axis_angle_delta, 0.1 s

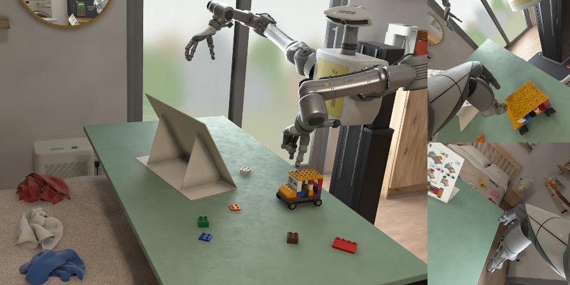R 509 -441 330, 0 0 -100, 100 0 0, 104, tips 9 -10 133, 25 112 135, 6 113 135, -11 113 131. L 493 401 153, 0 -4 -100, 14 99 -3, 24, tips 14 -23 134, 16 -79 135, 7 -47 80, -11 -44 72. Base. Camera 1350 1678 749, -38 -86 -34, -92 38 6

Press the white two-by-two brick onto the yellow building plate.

right position: 0.1 -0.1 -0.1; thumb: 0.0 0.0 0.0; index: 0.0 0.0 0.0; middle: 0.0 0.0 0.0; ring: 0.0 0.0 0.0
left position: 1.4 -4.7 0.1; rotation: 0.05 0.01 -1.00 9.5; gripper: 2.6; thumb: -0.1 0.1 0.0; index: 0.0 -0.1 0.0; middle: 0.0 0.0 -0.1; ring: 0.0 0.0 0.0
base: 0.0 0.0 0.0
